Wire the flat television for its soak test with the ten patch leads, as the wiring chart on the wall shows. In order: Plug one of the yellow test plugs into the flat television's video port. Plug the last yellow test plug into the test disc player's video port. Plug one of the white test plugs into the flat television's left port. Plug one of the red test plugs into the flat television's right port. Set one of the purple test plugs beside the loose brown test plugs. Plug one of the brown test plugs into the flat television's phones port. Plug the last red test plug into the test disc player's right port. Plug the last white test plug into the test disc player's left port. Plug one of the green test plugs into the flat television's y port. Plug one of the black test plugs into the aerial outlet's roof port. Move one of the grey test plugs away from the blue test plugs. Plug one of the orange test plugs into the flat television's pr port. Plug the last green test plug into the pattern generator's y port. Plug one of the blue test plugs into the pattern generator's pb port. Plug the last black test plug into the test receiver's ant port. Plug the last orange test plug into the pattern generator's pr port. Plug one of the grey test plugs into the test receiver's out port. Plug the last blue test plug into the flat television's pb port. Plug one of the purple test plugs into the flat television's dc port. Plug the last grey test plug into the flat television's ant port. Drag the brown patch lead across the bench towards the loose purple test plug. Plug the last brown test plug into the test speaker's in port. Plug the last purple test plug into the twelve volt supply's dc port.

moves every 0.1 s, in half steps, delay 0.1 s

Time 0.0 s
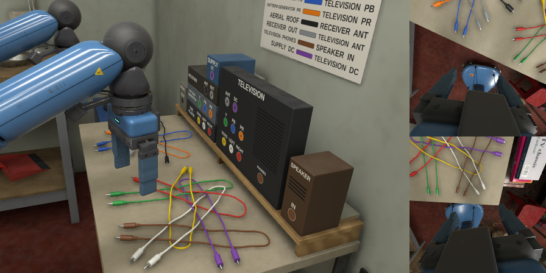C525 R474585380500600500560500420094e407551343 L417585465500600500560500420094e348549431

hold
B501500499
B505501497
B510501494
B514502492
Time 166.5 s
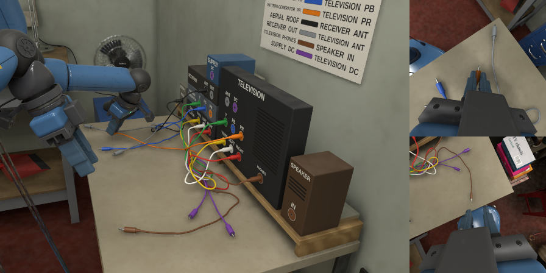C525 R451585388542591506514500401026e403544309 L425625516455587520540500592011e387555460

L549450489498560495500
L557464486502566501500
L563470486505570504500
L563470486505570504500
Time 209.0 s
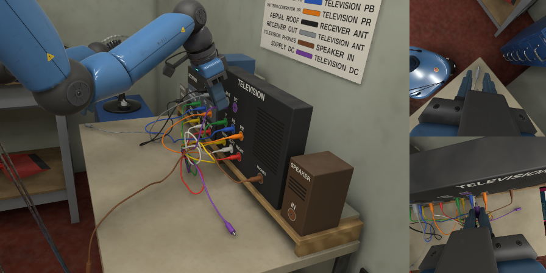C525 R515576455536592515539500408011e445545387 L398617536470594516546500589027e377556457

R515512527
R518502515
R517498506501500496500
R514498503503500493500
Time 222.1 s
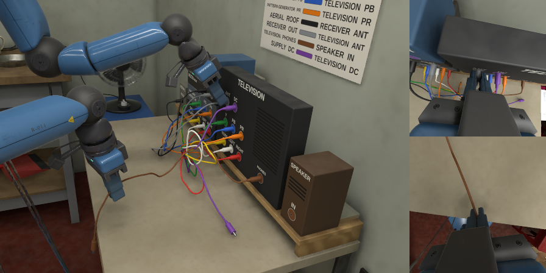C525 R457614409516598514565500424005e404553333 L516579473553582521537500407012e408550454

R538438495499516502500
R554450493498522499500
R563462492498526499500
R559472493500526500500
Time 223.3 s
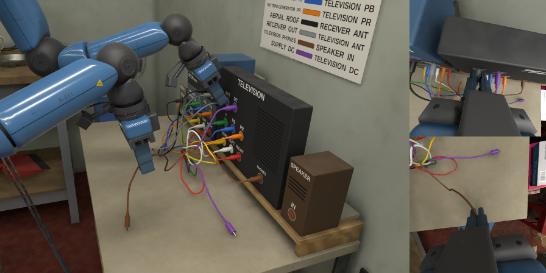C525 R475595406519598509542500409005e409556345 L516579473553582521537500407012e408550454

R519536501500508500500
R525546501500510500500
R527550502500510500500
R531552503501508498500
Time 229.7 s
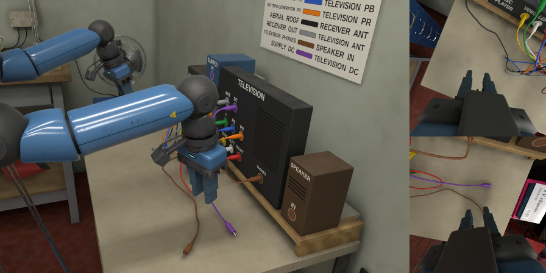C525 R506607400510599513576500435026e428555358 L443597515527594521561500421027e370556448

R498512495503432499500
R496510494504432500500
R494510493504432500500
R495510492503432499500
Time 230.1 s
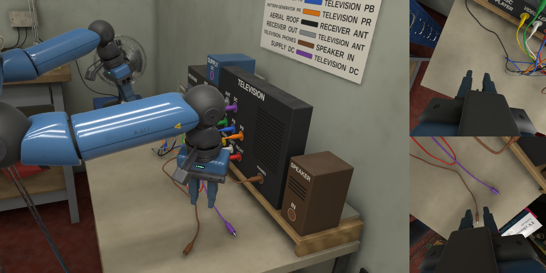C525 R505610398503598518599500483026e430555358 L443597515527594521561500421027e370556448

R495510492503430499500
R495510492502430501500
R495510490502432501500
R495510490504432501500
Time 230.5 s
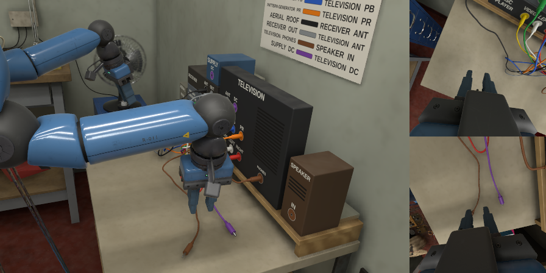C525 R504612396493598519594500535026e433555358 L443597515527594521561500421027e370556448

R495510492503430503500
R495510490501430503500
R495510490502432501500
R495510490501432503500
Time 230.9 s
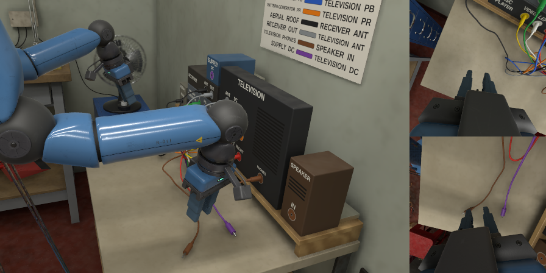C525 R503615394482597514563500578026e438553360 L443597515527594521561500421027e370556448

R494510487501432503500
R496510488501434503500
R497508490501446503500
R498504493499462502500
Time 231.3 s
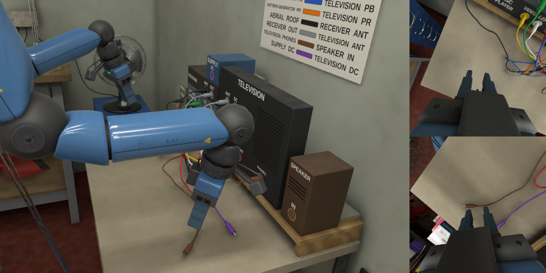C525 R502617392475597504516500599026e442552362 L443597515527594521561500421027e370556448

R500502496500480500500
hold
hold
R500500500500500500500
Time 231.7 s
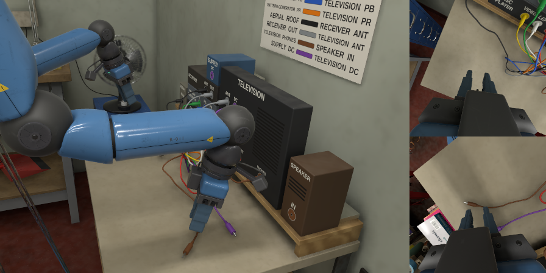C525 R502618391474597500498500600026e443552363 L443597515527594521561500421027e370556448

hold
hold
R497498501500518500500
R497498501500538500500
R499500502499554502500
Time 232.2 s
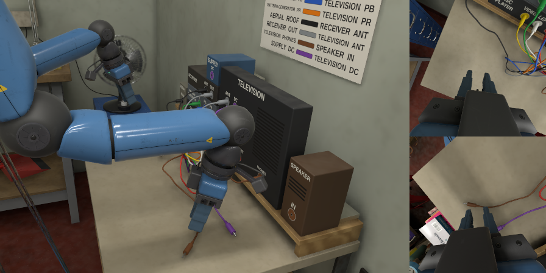C525 R502618391474597502507500600026e443552362 L443597515527594521561500421027e370556448

R499500502501564503500
R499500504502568501500
R499500504500568500500
R500498504499568502500
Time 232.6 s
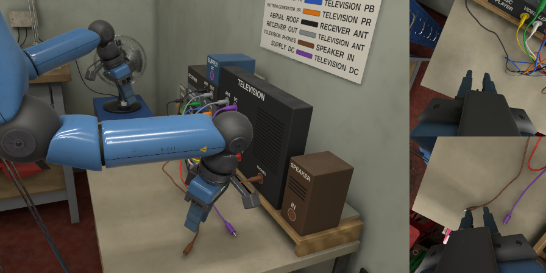C525 R502618391477596515553500585026e440553360 L443597515527594521561500421027e370556448

R501498503501570503500
R504500501502570501500
R502500501502570501500
R502500501502570501500
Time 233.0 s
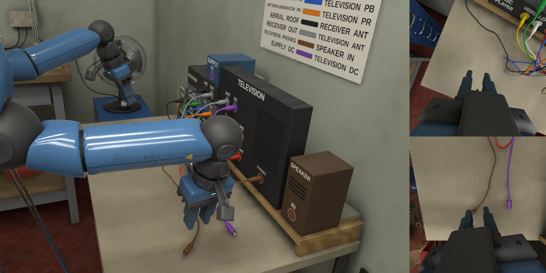C525 R502618392487596525589500546026e434554357 L443597515527594521561500421027e370556448

R502500501502570501500
R502500501500568500500
R503500499500568500500
R503498499503570499500
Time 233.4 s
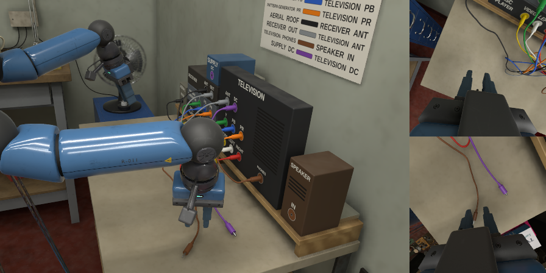C525 R503618392502596529600500494026e426556355 L443597515527594521561500421027e370556448

R503498497503570499500
R503500497501570498500
R503500497501570498500
R501500496503570499500
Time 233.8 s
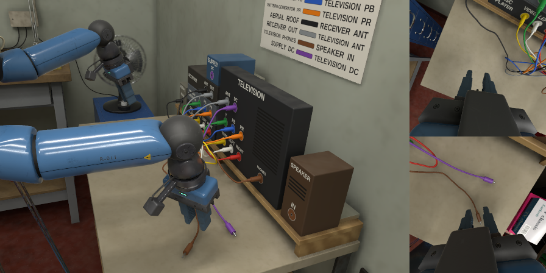C525 R504618392517595525583499444026e418556353 L443597515527594521561500421027e370556448

R500500496503570499500
R502498494501568498500
R500500494500568500500
R500500494500570500500
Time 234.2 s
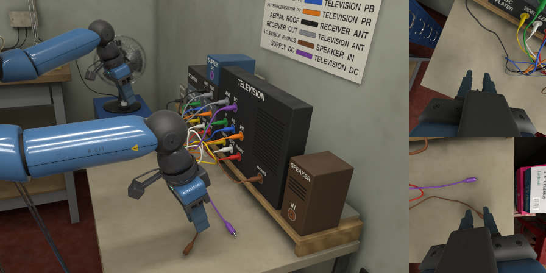C525 R504617390529595513543500410026e414556351 L443597515527594521561500421027e370556448

R500500494501570498500
R500500494501570498500
R498500493501570498500
R497500492501570498500
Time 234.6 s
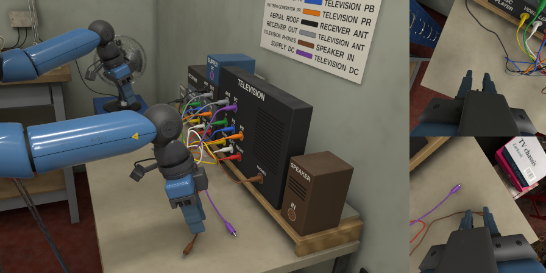C525 R504617389533594497491500400026e415556352 L443597515527594521561500421027e370556448

R497498492501570498500
R496498494498570499500
R495500496498570499500
R493500495500570500500
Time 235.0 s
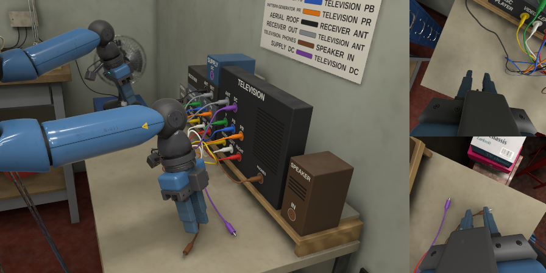C525 R503617388527594480441500419026e420556355 L443597515527594521561500421027e370556448

R494500493501570498500
R493498495498570499500
R491498496498570499500
R493498497498570499500
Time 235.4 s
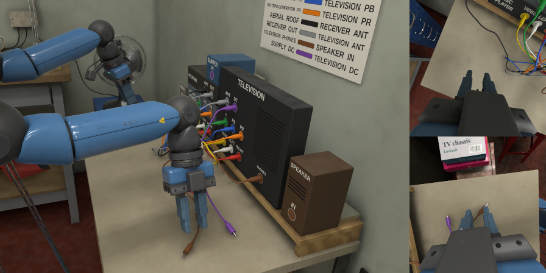C525 R502617387514594468408500461026e427555360 L443597515527594521561500421027e370556448

R493500497498570499500
R492500499500568500500
R492498499500566500500
R492498499497554501500
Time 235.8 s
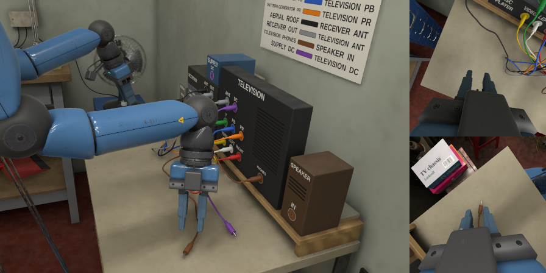C525 R500617386496593464401500513026e434554364 L443597515527594521561500421027e370556448

R494500500497540501500
R498500499500522500500
hold
hold
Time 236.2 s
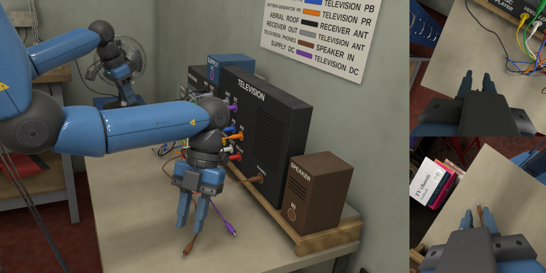C525 R499617386486593466407500538026e439553366 L443597515527594521561500421027e370556448

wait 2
R500514500490500503500
R499530502480502507500
R501540503477502510500
R501544503474502511500
